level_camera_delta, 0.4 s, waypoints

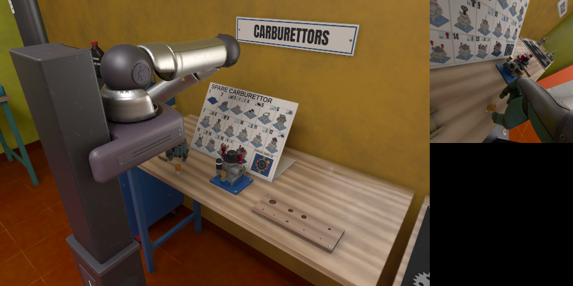R -155 587 947, 0 100 0, 98 0 -18, 21, tips 15 21 125, 15 72 126, 6 43 74, -10 40 66, -22 39 60. Base. Camera 657, -1 48 87, 100 2 0

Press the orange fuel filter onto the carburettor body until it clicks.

R500515499500500500501t500500500i500500500m500500499r500500500l500500500
